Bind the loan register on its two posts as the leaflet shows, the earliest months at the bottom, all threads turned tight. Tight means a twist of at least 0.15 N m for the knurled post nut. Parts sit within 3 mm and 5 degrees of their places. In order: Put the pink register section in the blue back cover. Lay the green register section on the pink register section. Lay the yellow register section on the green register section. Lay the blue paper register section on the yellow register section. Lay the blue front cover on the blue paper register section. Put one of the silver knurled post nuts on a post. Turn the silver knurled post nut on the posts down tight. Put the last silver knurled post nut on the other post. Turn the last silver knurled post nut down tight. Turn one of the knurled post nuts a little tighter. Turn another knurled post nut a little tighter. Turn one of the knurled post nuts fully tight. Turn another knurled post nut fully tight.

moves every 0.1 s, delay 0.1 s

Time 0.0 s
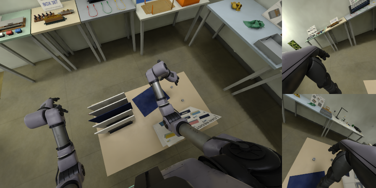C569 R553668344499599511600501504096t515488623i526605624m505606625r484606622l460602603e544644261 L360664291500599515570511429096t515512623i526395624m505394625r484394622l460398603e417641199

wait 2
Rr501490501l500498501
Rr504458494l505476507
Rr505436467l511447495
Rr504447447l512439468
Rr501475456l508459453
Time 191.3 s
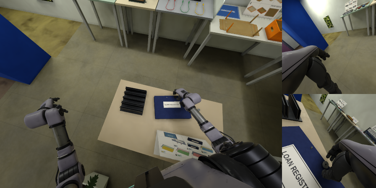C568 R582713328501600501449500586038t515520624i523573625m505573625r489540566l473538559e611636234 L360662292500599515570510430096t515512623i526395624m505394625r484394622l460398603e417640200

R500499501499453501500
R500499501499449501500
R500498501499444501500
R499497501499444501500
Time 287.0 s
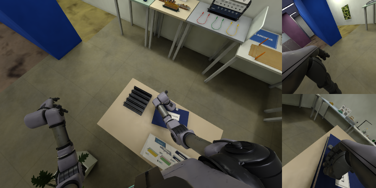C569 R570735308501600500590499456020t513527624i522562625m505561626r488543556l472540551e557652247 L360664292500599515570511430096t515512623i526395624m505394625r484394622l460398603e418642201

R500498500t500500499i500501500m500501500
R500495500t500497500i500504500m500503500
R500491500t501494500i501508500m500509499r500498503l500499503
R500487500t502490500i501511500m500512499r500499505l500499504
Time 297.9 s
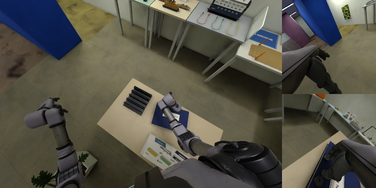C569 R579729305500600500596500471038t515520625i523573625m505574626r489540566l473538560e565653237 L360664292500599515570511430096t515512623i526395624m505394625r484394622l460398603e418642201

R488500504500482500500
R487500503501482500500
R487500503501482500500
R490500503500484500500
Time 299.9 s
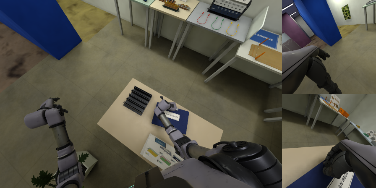C569 R570735308500600500599500517021t515527625i522564626m505562626r489540566l473538560e560653231 L360664292500599515570511430096t515512623i526395624m505394625r484394622l460398603e418642201

Ri499494500m500499499
R499501500500501500500i499494500
Rt500507499i500497499m500496499
R499501500500502500500t501518495i499493497m500491497r500500498l500500498
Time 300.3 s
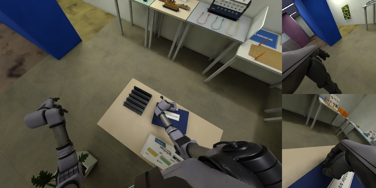C569 R570735308500600500599500516020t515526625i522560626m505561625r489540566l473538560e560653231 L360664292500599515570511430096t515512623i526395624m505394625r484394622l460398603e418642201

R499501499500504500500t503527491i499489495m500487495r500500497
R500501499500507500500t503529489i499486494m500486493l500500497
R500500500500512500500t504528490i499485494m500485493r500500497
R500500500499516500500r500500497l500500498
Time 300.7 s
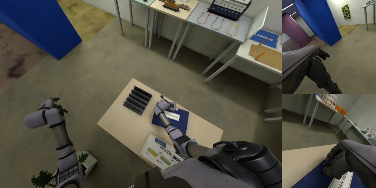C569 R570735308500600501600500506016t513529624i522560625m505559626r489540563l473538557e559653234 L360664292500599515570511430096t515512623i526395624m505394625r484394622l460398603e418642201

R500500499499518500500i499486495l500500498
R500500499500517500500r500500497l500500498
R499500499500513500500
R499500499500509500500t507528490i499487495r500501497l500501498
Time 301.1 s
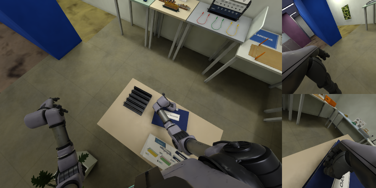C569 R570735308500600501599500485016t512528624i522560625m505560626r489540560l473538555e558653238 L360664292500599515570511430096t515512623i526395624m505394625r484394622l460398603e418642201

R499500499500507500500
R499500499500507501500
R500500500499507501500t507528490r500501498l500501498
R499500499499507500500
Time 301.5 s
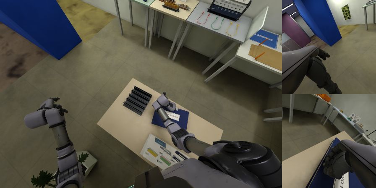C569 R570735308500600500596500474016t513528624i522560625m505559626r488541557l473539553e557652242 L360664292500599515570511430096t515512623i526395624m505394625r484394622l460398603e418642201

R499500499500511500500
R499500500500515500500
R499500500500518500500r500501500l500501499
R499500500500519500500
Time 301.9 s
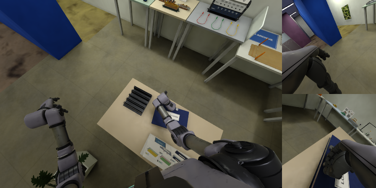C569 R570735308500600500590500456016t513528624i522560625m505560626r488542556l472540552e557652247 L360664292500599515570511430096t515512623i526395624m505394625r484394622l460398603e418642201

R499500500500518500500
R499500500500517501500
R499500500500514501500t510528489m500484492
R499500500500496500500
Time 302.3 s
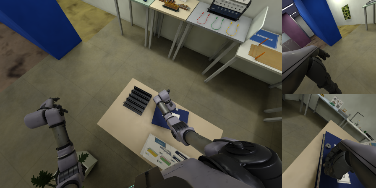C569 R570735308500600500577500437016t511528624i522560625m505560626r488543556l472540551e557650252 L360664292500599515570511430096t515512623i526395624m505394625r484394622l460398603e418642201

hold
hold
hold
hold
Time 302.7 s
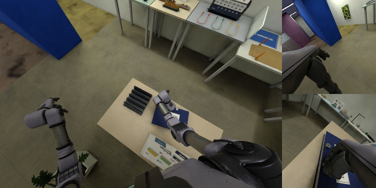C569 R570735308500600500582500443016t514529624i522561625m505558625r488543556l472540551e557651250 L360664292500599515570511430096t515512623i526395624m505394625r484394622l460398603e418642201

R500500501500500500500
Rt508528490i499484494m500487493
hold
hold
R500500500
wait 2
R500500501
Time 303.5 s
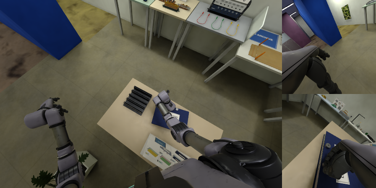C569 R569735307500600500582500443016t515529624i522561625m505557625r488543556l472540551e557651250 L360664292500599515570511430096t515512623i526395624m505394625r484394622l460398603e418642201

Rt506524492i499486495m500490495
R501500502500500500500t502510497i499494498m500496498
R502500503500499500500t500499500i500501500m500501500
R502500503501499500500
R501499502501498500500i500501500
Rt501500500i500501500m500500499
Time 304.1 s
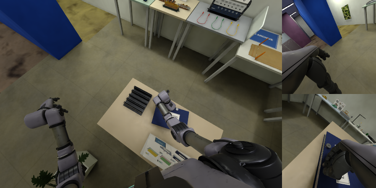C569 R570735308500600500583500445020t514526624i522563626m505559625r488543556l472540551e557651250 L360664292500599515570511430096t515512623i526395624m505394625r484394622l460398603e418642201

R501498502t501498500i500502500m500502500
R501495502t501495500i501506500m500508500r500499502l500499502
R501491501t501492500i501509500m500514500r500499505l500499504
R500488500t500491500i501511500m500517499r500499505l500499504
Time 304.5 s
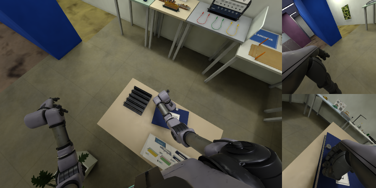C569 R570734308500600501584500445027t515523624i522567626m505564625r488542557l472540552e557651249 L360664292500599515570511430096t515512623i526395624m505394625r484394622l460398603e418642201

R500486499i501508500m500511500r500499505l500499505
R500490500t499498500m500504500r500499505l500499504
Rr500499504l500499504
Rr500499503l500499502
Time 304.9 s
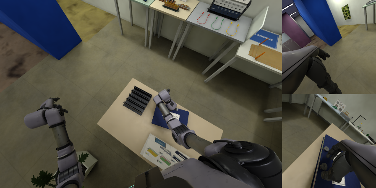C569 R570729308500600501584500445045t515517624i523576626m505577625r489541564l473538558e558652247 L360664292500599515570511430096t515512623i526395624m505394625r484394622l460398603e418642201

hold
Rt500502500i500498500
R503499499500498500500t500503500i500497500m500497501
R506499498500494500500t501506499i500497499m500498500
R511500496500490500500t500501500i500499500m500500501
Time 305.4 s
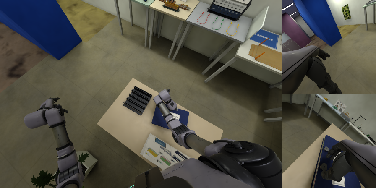C569 R571729308500600501586500449040t515520624i523574625m505575625r489540566l473538559e559652245 L360664292500599515570511430096t515512623i526395624m505394625r484394622l460398603e418642201

R514501494500487500500i500499500m500499500
R516500494500485500500t500499500
R517500494500484500500
R518500494500484500500m500499500
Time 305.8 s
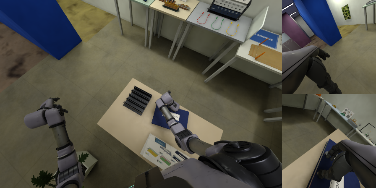C569 R577729306500600500595500467038t515520624i523573625m505574626r489540566l473538559e564653238 L360664292500599515570511430096t515512623i526395624m505394625r484394622l460398603e418642201

R518500494500484499500i500501500
R516500494500484500500
R516500494500484500500
R515500495500486500500
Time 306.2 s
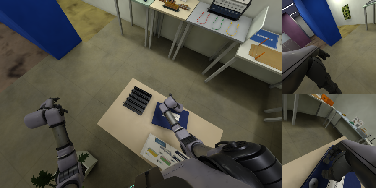C569 R583729303500600500599500487038t515520624i523574625m505574626r489540566l473538559e569653232 L360664292500599515570511430096t515512623i526395624m505394625r484394622l460398603e418642201

R513501496500488500500
R509503497500492500500
R506506498500495500500
R503505499
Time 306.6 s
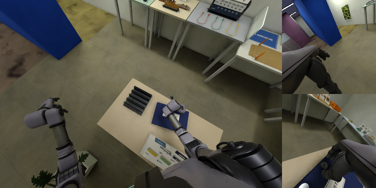C569 R588730302500600499600500503038t515520624i523574625m505574626r489540566l473538559e575652226 L360664292500599515570511430096t515512623i526395624m505394625r484394622l460398603e418642201

R501503499501499500500
hold
R500500500500500500500
hold
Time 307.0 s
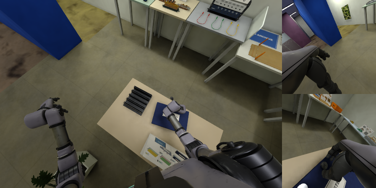C569 R589731301500600500600500504038t515520624i523574625m505574626r489540566l473538559e575652225 L360664292500599515570511430096t515512623i526395624m505394625r484394622l460398603e418642201

R500500501i500499500m500498500
R500505500t500504500i500495500m500495500
R500510500m500494500
R499511501500501500500i500495500m500494500
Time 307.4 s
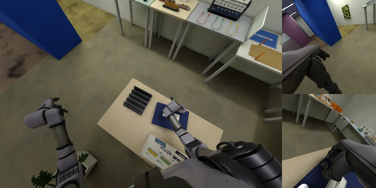C569 R589733302500600500600500504032t515523624i523570625m505569626r489540566l473538559e574652226 L360664292500599515570511430096t515512623i526395624m505394625r484394622l460398603e418642201

R500508501t500503500i500495500m500494500
R500504502t500503500i500495500m500494500
Rt500503500i500495500m500494500
R500500500500501500500t500503500i500495500m500494500
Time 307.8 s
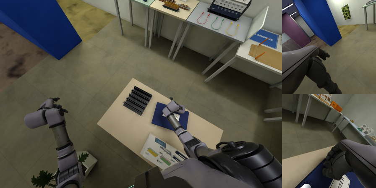C569 R589735302500600500600500503022t515526624i522564625m505563626r489540566l473538559e574653228 L360664292500599515570511430096t515512623i526395624m505394625r484394622l460398603e418642201

Rt500504500i500495500m500499499
R499500500500501500500t500499500i499494500m500500499
Rt500507499i500496499m500494498
Rt501517495i499492497m500489496r500500497l500500498
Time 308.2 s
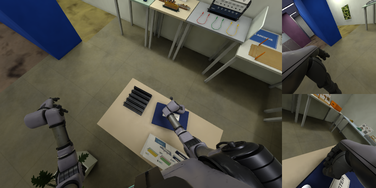C569 R589735302500600500600500501021t515526624i522562626m505562626r489540566l473538559e573653228 L360664292500599515570511430096t515512623i526395624m505394625r484394622l460398603e418642201

R499501499500501500500t502526491i499488495m500486494
R499501499500503500500t503526491i499487495m500486494r500500497l500500497
R500500499500506500500m500486493r500500497
R500500499500511500500l500500498
